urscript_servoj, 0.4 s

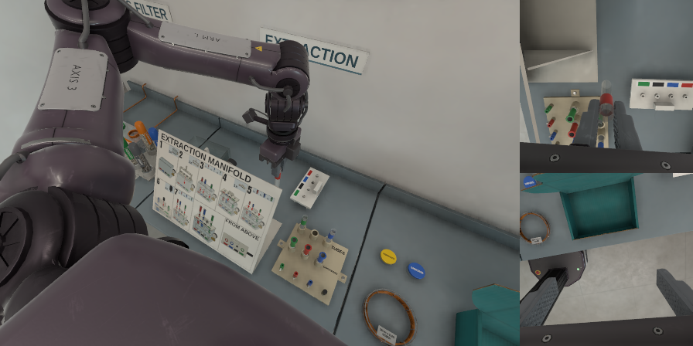R joints 9 143 -11 102 -77 51 99, 351 -485 478, 0 0 -100, 0 -100 0, 110. L joints 113 49 -118 109 -75 11 57, 459 232 244, 0 -1 -100, 100 -1 0, 15. Torso joints 883. Base. Head 36 52. Camera 116 44 727, 50 36 -79, 59 -81 0
servoj([0.1508, 2.4883, -0.1950, 1.7876, -1.3482, 0.8860, 1.7237]) # right
rq_move(0) # right
servoj([1.9669, 0.8588, -2.0630, 1.8979, -1.3080, 0.1855, 0.9876]) # left
rq_move(220) # left
set_torso([0.883])
set_base([0.000, 0.000, 0.0000])
set_head([0.6277, 0.9068])

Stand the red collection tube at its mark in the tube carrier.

servoj([2.0398, 1.0927, -2.1770, 1.7851, -1.3436, 0.1683, 0.7009]) # left
rq_move(230) # left
set_base([0.000, 0.000, -0.0001])
set_head([0.6261, 0.9062])
